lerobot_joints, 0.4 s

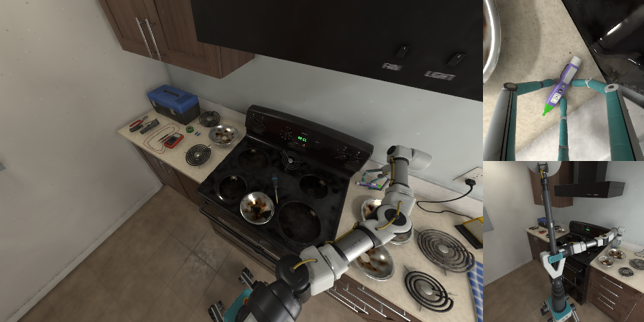R joints 75 114 -72 41 104 -86 -19, 10 -971 17, 15 -10 -98, 61 -78 18, 43, tips 0 -30 199, 23 14 199, -24 14 199. Torso joints 250. Base. Head -42 50. Camera 143 -65 854, 47 -42 -77, -67 -74 -1
{"j1.pos": 75.2, "j2.pos": 114.1, "j3.pos": -71.7, "j4.pos": 41.3, "j5.pos": 103.7, "j6.pos": -86.3, "j7.pos": -19.2, "grip.pos": 25, "thumb_x.pos": 0.0, "thumb_y.pos": -29.7, "thumb_z.pos": 199.2, "index_x.pos": 23.4, "index_y.pos": 14.1, "index_z.pos": 199.2, "middle_x.pos": -23.5, "middle_y.pos": 13.9, "middle_z.pos": 199.1, "t1.pos": 250.1, "forward.pos": 0.0, "left.pos": 0.0, "turn_left.pos": 0.0, "pan.pos": -42.1, "tilt.pos": 50.4}

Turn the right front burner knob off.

{"j1.pos": 74.2, "j2.pos": 114.6, "j3.pos": -69.9, "j4.pos": 41.6, "j5.pos": 103.4, "j6.pos": -87.2, "j7.pos": -19.0, "grip.pos": 25, "thumb_x.pos": 0.0, "thumb_y.pos": -29.5, "thumb_z.pos": 199.2, "index_x.pos": 24.6, "index_y.pos": 14.3, "index_z.pos": 198.9, "middle_x.pos": -23.6, "middle_y.pos": 13.9, "middle_z.pos": 199.0, "t1.pos": 250.1, "forward.pos": 0.0, "left.pos": 0.0, "turn_left.pos": 0.0, "pan.pos": -42.1, "tilt.pos": 50.4}
